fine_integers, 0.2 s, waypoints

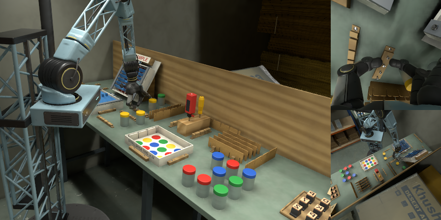R 335 511 33, 15 7 -99, 49 86 13, 16, tips 0 -21 158, 30 134 148, 0 18 160, -30 124 157. Base. Camera 480 -1136 672, 2 93 -37, 100 0 6
33534,51113,3327,7771,29095,1555,1567,0,-2063,15817,3034,13360,14775,0,1834,15984,-3035,12427,15718,0,0,0

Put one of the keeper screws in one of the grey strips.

33876,52099,2805,7923,29132,61,1553,0,-2049,15822,3034,11131,16646,0,1859,15998,-3034,12453,15695,3,1,-5
